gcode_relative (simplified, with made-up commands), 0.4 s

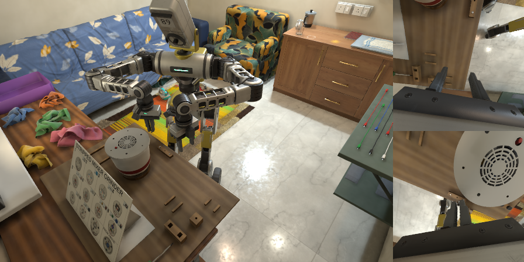R 408 -69 241, 0 0 -100, 14 -99 0, 8. L 480 120 244, 0 0 -100, -82 58 0, 51. Base. Camera 1123 347 927, -72 -20 -67, -24 97 -3

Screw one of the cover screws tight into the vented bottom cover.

T1 G91 G1 X60.7 Y-14.2 Z1.8 A-0.1 B0.1 C23.4 S0.0
